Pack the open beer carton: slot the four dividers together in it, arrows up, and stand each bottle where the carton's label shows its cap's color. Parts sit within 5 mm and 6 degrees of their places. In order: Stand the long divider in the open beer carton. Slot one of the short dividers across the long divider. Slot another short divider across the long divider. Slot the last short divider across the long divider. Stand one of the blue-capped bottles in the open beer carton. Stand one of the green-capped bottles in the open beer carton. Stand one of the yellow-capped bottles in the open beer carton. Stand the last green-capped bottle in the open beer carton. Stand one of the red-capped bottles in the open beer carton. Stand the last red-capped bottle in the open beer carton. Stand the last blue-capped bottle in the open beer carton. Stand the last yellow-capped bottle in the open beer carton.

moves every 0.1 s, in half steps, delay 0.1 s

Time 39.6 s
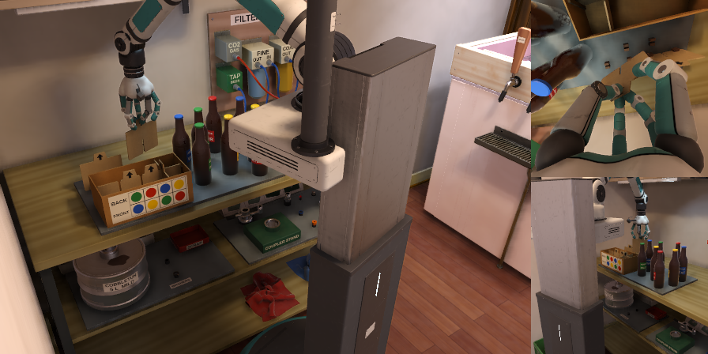C531 R401659605500600500411500546001t500495645i541487647m506508644r494508645l459487647e472536562

R509462466500462500500
R508464463500462500500
R508468458500462500500
R510474455498462499500
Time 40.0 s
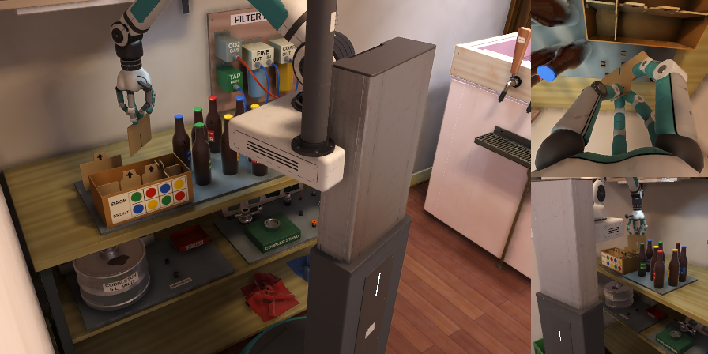C531 R402653598500600500403500523001t500495645i541487647m506508644r494508645l459487647e475529557

R510480452498462499500
R510484452500464500500
R511490451500464500500
R512496449500462500500
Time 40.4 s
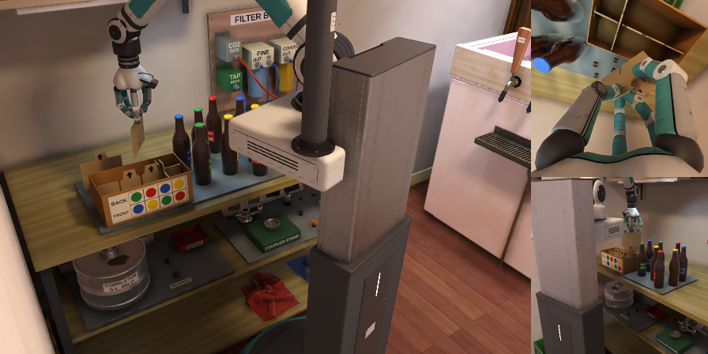C531 R404649587500600500400500496001t500495645i541487647m506508644r494508645l459487647e477524552

R512500449498462499500
R512502449498462499500
R511504451499464502500
R511508453499464502500
